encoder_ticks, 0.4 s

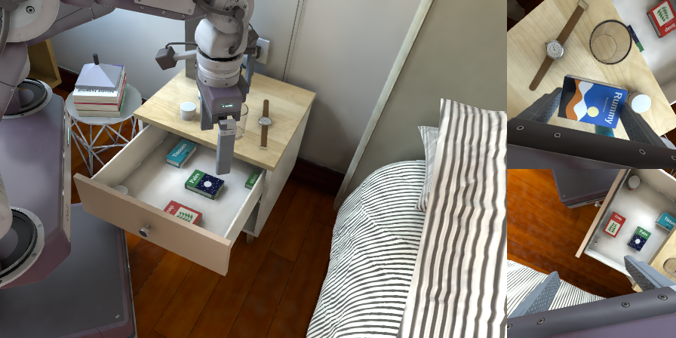R joints -15 20 89 0 71 15, 426 -88 375, 0 0 -100, 0 100 0, 110. L joints 10 58 46 0 76 81, 564 274 259, -1 -1 -100, -100 -1 1, 95. Torso joints 260. Camera 282 -576 841, 30 63 -71, 94 -31 12
1876,2273,3061,2048,2857,2220,110,2160,2711,2569,2052,2917,2966,95,260

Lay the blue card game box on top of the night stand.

1876,2273,3060,2048,2858,2221,110,2165,2796,2580,2046,2816,2993,93,260
